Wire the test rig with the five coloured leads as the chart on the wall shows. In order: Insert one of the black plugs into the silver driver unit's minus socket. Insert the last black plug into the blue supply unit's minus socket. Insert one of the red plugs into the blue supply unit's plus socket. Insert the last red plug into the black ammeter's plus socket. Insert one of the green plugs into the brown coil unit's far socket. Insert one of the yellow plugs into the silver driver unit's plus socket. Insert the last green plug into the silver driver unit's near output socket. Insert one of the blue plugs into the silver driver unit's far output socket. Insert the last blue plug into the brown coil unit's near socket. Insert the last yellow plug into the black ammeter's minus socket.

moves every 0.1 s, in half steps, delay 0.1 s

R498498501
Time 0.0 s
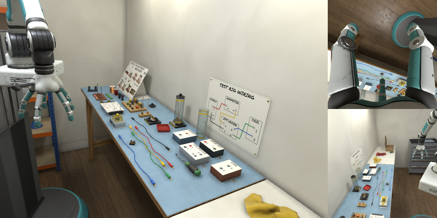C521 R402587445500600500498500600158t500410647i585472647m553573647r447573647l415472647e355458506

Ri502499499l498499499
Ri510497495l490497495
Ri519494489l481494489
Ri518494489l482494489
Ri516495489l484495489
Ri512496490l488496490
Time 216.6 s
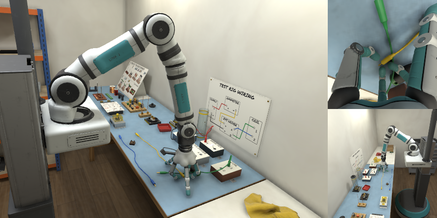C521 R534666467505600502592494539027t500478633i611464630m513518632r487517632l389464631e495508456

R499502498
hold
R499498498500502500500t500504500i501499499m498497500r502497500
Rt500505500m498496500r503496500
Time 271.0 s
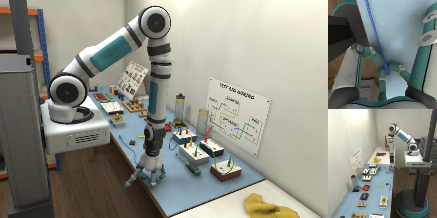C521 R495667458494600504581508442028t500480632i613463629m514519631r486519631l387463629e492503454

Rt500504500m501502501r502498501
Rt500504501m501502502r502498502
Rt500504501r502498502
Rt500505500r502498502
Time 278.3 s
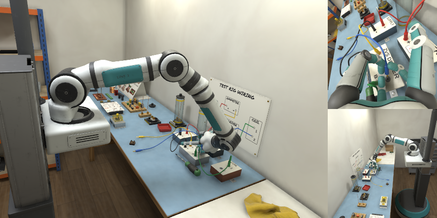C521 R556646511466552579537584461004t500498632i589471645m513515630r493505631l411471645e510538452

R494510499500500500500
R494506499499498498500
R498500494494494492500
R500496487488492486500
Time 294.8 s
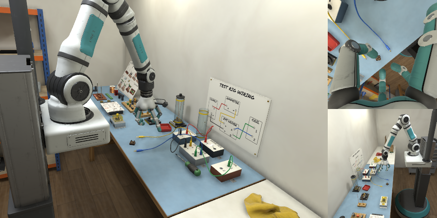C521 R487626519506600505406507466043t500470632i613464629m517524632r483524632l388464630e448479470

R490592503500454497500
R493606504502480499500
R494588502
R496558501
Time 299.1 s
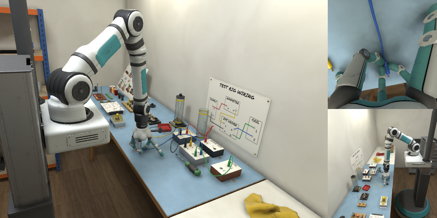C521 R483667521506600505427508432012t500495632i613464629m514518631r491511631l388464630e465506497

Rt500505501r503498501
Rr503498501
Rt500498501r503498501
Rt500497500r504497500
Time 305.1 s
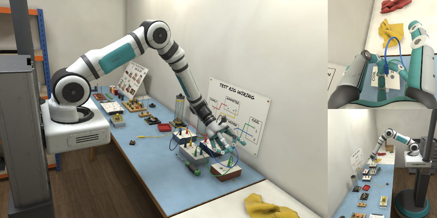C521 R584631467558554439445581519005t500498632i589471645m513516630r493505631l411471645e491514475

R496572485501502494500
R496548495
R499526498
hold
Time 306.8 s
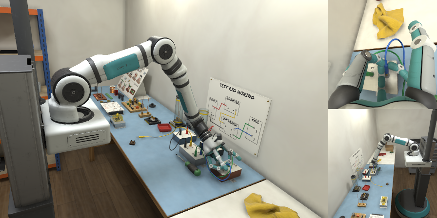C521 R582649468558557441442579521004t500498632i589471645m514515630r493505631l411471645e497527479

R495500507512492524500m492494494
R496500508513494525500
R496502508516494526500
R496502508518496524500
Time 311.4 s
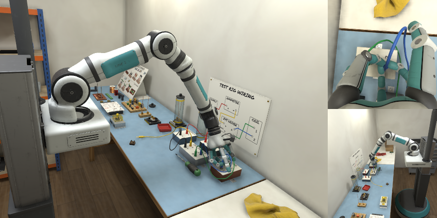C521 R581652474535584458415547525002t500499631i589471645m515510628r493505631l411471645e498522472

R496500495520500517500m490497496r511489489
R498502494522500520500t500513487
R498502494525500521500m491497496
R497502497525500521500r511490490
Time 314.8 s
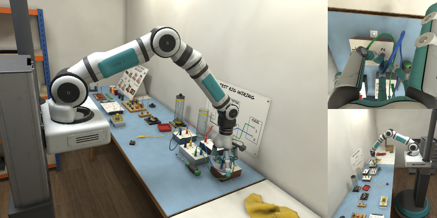C521 R578649474505600494407507536006t500488633i613463629m507508634r493509634l387463629e501518459

Rt500504497m496496497r503496497l501500501
Rt500509493i497501502m494493492r506493493l503501503
Rt500508495i496501503m496496494r505495496l504501504
Rt500508494i496501503m495495494r505494495l505502504
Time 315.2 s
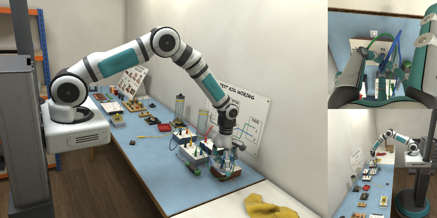C521 R577649474505600494407507536005t500488634i610464631m506506634r493509633l389464630e501518459

Rt500508494i499500501l506502505
R499504498t500509494i501500499m494494494r505493495l506502505
R499508498
R497514500t500510492i500500499m494494493r506492494l505502504
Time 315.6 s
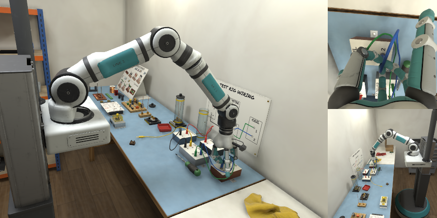C521 R578649474505600494407507536005t500489634i606466635m506506634r493509634l395466636e501518459

R497522500i497501502m493493493r506492493l503501502
R496528501t500511492i495502504
R494534499t500511492i494502504m492492493r507491493l502501501
R495536497t500512492i494502504m492492492l503501502
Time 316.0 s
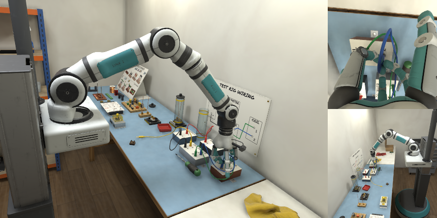C521 R578650475506600494407508536006t500489633i603467637m507507634r493509633l399467638e501519459

R496534495t500512492m491491491r507490493l504501502
R499528498i497501502m490490490r507489492l504501502
R500530500
Rt500513492i497501502m490489490r508488491l502501502
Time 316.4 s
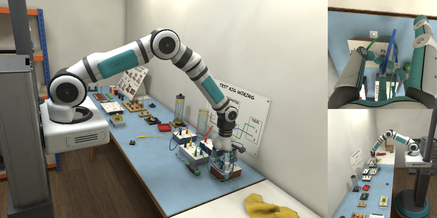C521 R578651474506600494407508536006t500489632i598468641m508508634r494510633l403469641e502520459

R497532500
Rt500513491i497501502m489488489r508487490l503501502
hold
Rt500514490i497501501m489487488r509486489
Rt500515490l502501501
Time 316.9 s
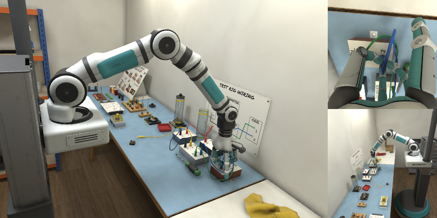C521 R578651474506600494407508536006t500489631i594470643m508508634r494510633l407470643e502521459

R497528500
R497514500t500510493i505498497m492492491r506490492l496499498
R497500500t500500498i512496493m498500496r500498497l487496492
R497498500t500493500i517494489m502506498r496504499l482494487
R497496500t500498501i515495489m500503499r499500500l485495488
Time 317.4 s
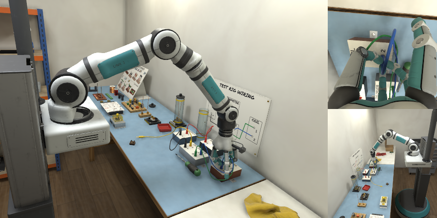C521 R578651474505600494407507536006t500489632i597469641m508508633r494510633l403469642e501520459

R499482498t500495502i510497491m502506501r497503501
R499468498r498502501l495498496
R499450498t500494500i504499496m504505500r496505500
R499432498t500492500i504499496m505507500r495507500
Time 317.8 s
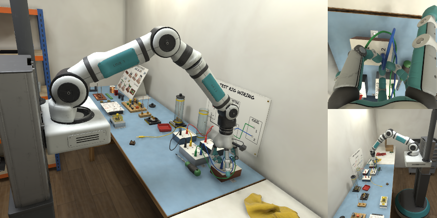C521 R578648475505600494407507536015t500484633i609465632m509513632r491512633l388464630e500518459

R499410498501498502500t500490500i504499496m506508500r494509500
R494392502504498505500t500489500m507509500r493510500
R482388510508498506500
R469396516509496508500
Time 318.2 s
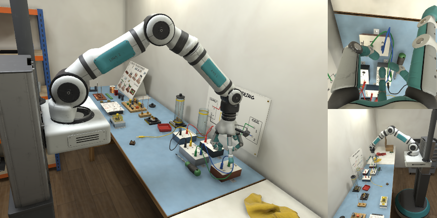C521 R577629475504600495407506535035t500474633i610465632m515521632r485521632l387463629e494507457

R467424517508496506500
R472454516
R485480510
hold
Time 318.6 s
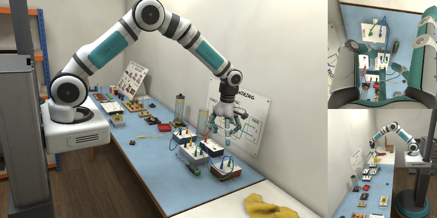C521 R571612479501600500406501533045t500469632i609465632m518524632r482525633l387463629e486497456

hold
hold
hold
R497498497
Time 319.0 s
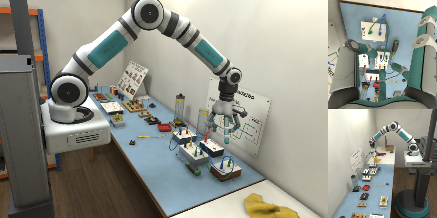C521 R570611479500600500406500533045t500469632i609465632m518525632r482525633l387463629e485497456

hold
R496498498
hold
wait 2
R472500516500496500500t500499500
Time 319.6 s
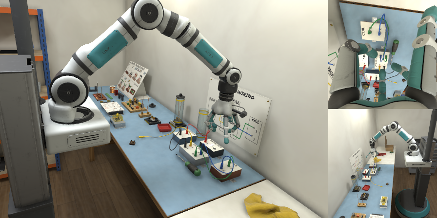C521 R570611479500600500406500533045t500469632i609465632m518525632r482525633l387463629e485497456

R439500536500490500500t500502499i502499498m498498499r502497499l501500501
R411500553502484499500t500500501i503499497m499500500r501499500l500500499
R395500562502478499500t500502499m499498499r502498499l501500500
R390502565502474499500t500506497i501499499m496495498r504495497l503501502
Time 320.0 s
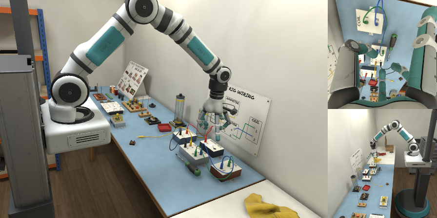C521 R559612486501600501404500526043t500470632i609465633m517524632r483524632l387463629e478491458

R390502568502470499500t500510494i498501502m494492495r506492495l504501504
R394506573502468499500t500498501i504499496m501502501r499502501l496499496
R398508575503466497500t500495503i504499496r497504503
R403512581503464497500i504499496
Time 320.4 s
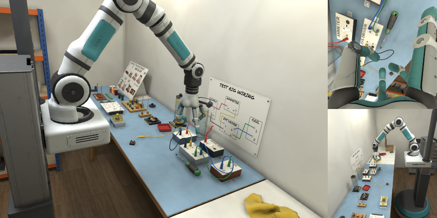C521 R535612502502600501400502504030t500477629i608465633m513519629r487519629l393465634e465484462

R407514585502464499500i504498496
R410516588502464499500
R414518590503464497500
R414518590502466496500
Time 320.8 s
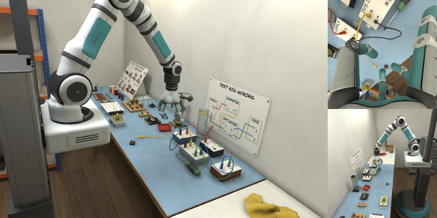C521 R514616522504600503403505476043t500470633i610464632m517524632r483524633l388464629e457483469

R414518590500468497500
R414524590502470499500
R418532586502472499500
R433558576502474499500
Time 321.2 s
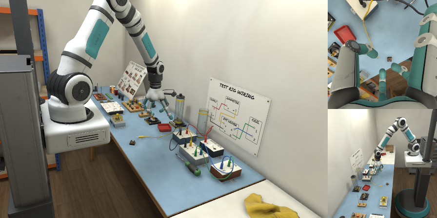C521 R495621542506600504412507453043t500470633i611464630m518524632r483524633l387464629e452485480

R449586564502480499500
R471608543502488499500
R488614523
R499592508503498500500
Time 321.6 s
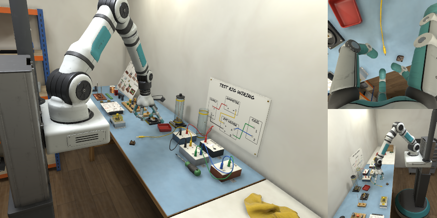C521 R483639557507600505421508440043t500470633i611464630m518524632r483524633l387464629e451497496

R503560503
R502528499
hold
R500498497
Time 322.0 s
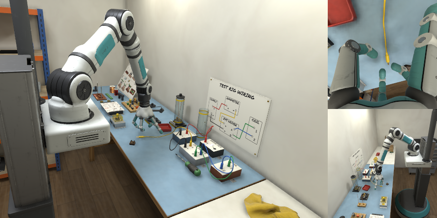C521 R483654559506600505421508439043t500470633i612464630m518524632r483524633l387464629e455506504

hold
hold
hold
R502498499
hold
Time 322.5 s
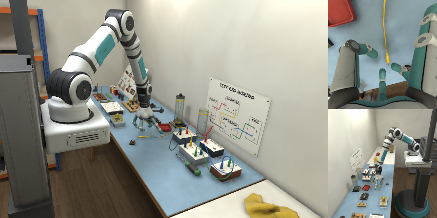C521 R483654559506600506421509439043t500470633i612464630m518524632r483524633l387464629e455506504

hold
hold
R499512498
R497528497
R497538497500498500500
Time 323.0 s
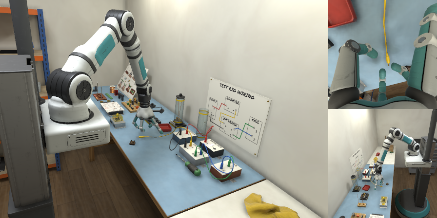C521 R483655559506600506421509439043t500470633i612464630m518524632r483524633l387464629e455507504

R497542497
R499538496
R499528496
R499520498
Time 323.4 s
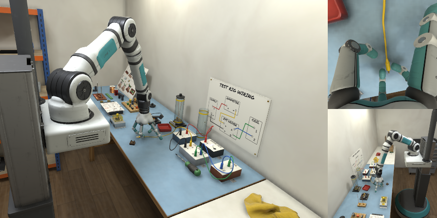C521 R483664559506600505422508438043t500470633i612464630m518524632r483524633l387464629e457514508

R499516498
hold
R500504497m500500501r499501501
Rt500501500m499498501r501498501
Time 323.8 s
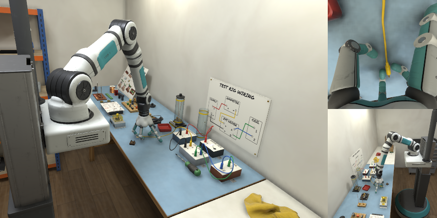C521 R482667559506600506422508438043t500470633i612464630m518524632r483524632l387464629e457516509

Rt500503500m498497501r502497501
Rt500504500m498497501
Rt500506500m498497501r502497501
Rt500505500m498497501r502497501
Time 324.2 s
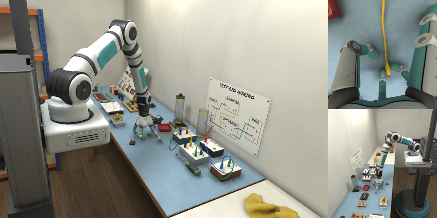C521 R482667559506600505422508438036t500473633i612464630m516521631r485521632l387464629e457516509

Rt500504500m498497501r502497501
Rt500504500m498497501r502497501
Rt500504500m498497501r502497501
Rt500504500m500501501r502497501
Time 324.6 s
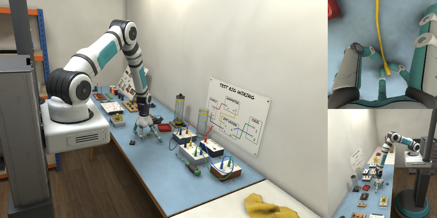C521 R482667559506600506422508438027t500479633i612464630m514518631r487517632l387464629e457516509

Rt500504500r503497501
Rt500505500i501500499m501503501r503497501
Rt500505500r503497501
Rt500505500r503497501
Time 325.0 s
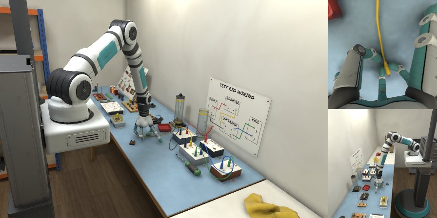C521 R483667559506600506422508438021t500484633i611464631m514518631r489514632l387464629e457516509

Rt500505500r503497501
Rt500505500r503497500
Rt500505500r503497500
Rt500505500r504497500
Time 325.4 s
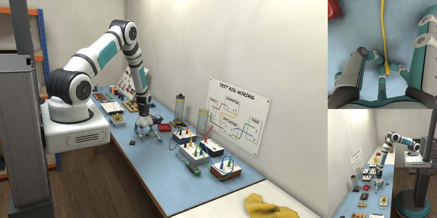C521 R483667559506600506422508438015t500490633i610464631m514518631r491510632l387464629e457516509

Rt500505500r504497501
hold
Rr504497500
Rr504497501
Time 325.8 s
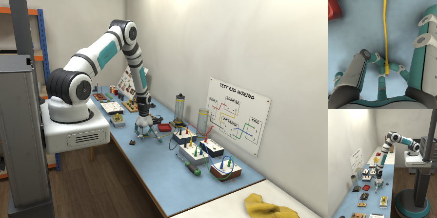C521 R483667559506600506422509438009t500495633i610464631m515518631r493507632l387464629e457516509

Rr505496501
Rr502500500
Rt500504496i501500499m497498499r503499497l502501502
Rt500508493i498501502m495495497r505496494l504501504
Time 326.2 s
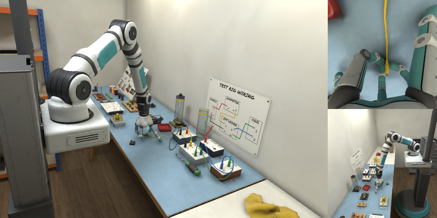C521 R483667559506600506422509438009t500495634i610464631m515519632r494505633l387464629e457516509

Rt500510491i495502504m494494496r506494493l506502505
R500498497i494502505l506502505
R500492497t500508493i494502505l506502505
R500486497i494502505l506502505
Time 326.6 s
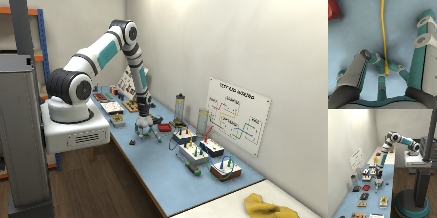C521 R483667559506600506422508438006t500497632i606466636m513517631r494505632l393465634e457516509

R497480497l506502504
R497472497l506502504
R500468497l506502504
R500474497l507502504
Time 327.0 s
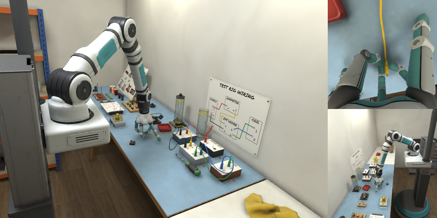C521 R483663559506600506422509438006t500497632i601468640m513517631r494505632l400468639e457513508

R500486497l507502504
Rl506502503
Rl505502503
R499498498l504501502
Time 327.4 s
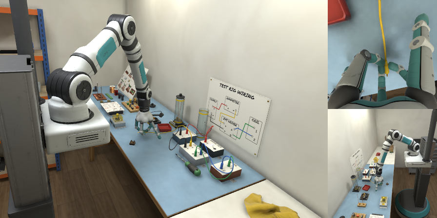C521 R483660559506600506422509438006t500497632i600468640m513517631r494505632l407470643e456511506

R500486497t500512489m494493494r509492491
R502464496499500498500m493492493r509491490
R505434493499502496500t500513488m493492494
R508410491499506493500
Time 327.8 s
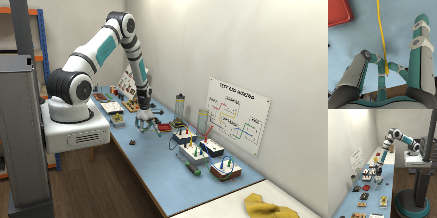C521 R483655559507600505422509439005t500497631i600468640m513516630r494505631l411471645e455508505

R511396491497508490500
R512392490497508487500
R522396489497510487500r510490490
R535400486496512485500
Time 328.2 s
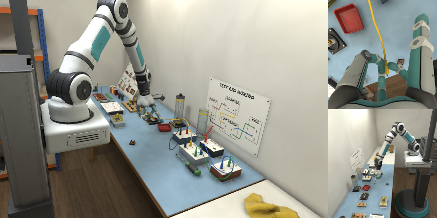C521 R486632557516599503419515443005t500498632i600468640m513516630r494505631l411471645e450495495

R552410485497512484500
R568422482497512484500
R579436479497512481500
R587446477497514481500
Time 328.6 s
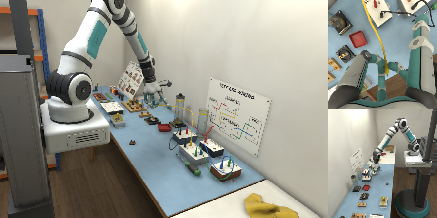C521 R500614554528596499416524451005t500498632i600468640m513516630r494505631l411471645e447487485

R590450477499514480500
R593456474498514478500
R593464471499514477500
R595472467499512477500
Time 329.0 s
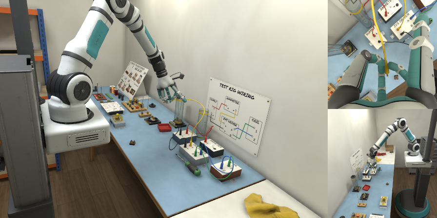C521 R521603548541591494416536459005t500498632i600468640m513516630r494505631l411471645e450486482

R597480463499512477500
R597488460502514477500
R596496459504512476500
R595502455502512477500
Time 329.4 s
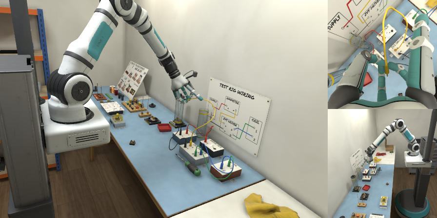C521 R543600541555583490419550468005t500498632i600468640m513516630r494505631l411471645e456488481

R592504452502512477500
R590508448504510476500
R589514444504510476500
R586518441503510479500
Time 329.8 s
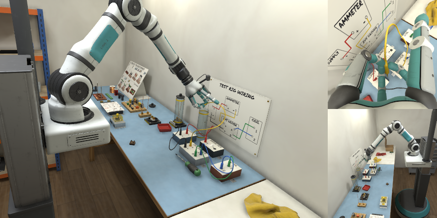C521 R564601530567573486427563476005t500498632i600468640m513516630r494505631l411471645e464492481

R583528441505508481500
R578540443505508481500
R564558449503508482500
R549578459503506482500
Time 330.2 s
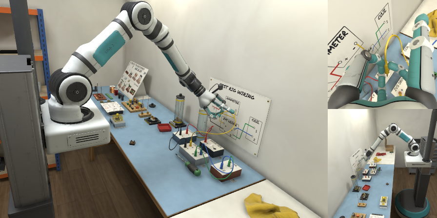C521 R583608517576563483435574483005t500498632i600468640m513516630r494505631l411471645e475499480

R531596474504506483500
R513606487504504486500
R501604494503502487500
R497596497501502492500
